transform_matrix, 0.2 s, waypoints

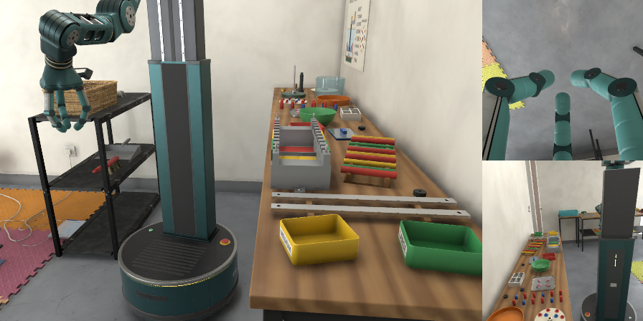R 538 3 135, 0 0 -100, 57 82 0, 22, tips 0 -19 153, 16 9 152, -16 9 152. Base. Camera 1280 700 355, -90 -28 -33, -30 96 -1
matrix: -0.819 0.574 0.000 0.538 0.574 0.819 0.003 0.003 0.002 0.002 -1.000 0.135; gripper: 0.022; thumb: 0.000 -0.019 0.153; index: 0.016 0.009 0.152; middle: -0.016 0.009 0.152
base: 0.000 0.000 0.000

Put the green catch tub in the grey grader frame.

matrix: -0.818 0.575 -0.003 0.539 0.575 0.818 0.001 0.004 0.003 -0.001 -1.000 0.134; index: 0.017 0.010 0.152; middle: -0.017 0.010 0.152
base: 0.034 0.001 0.055
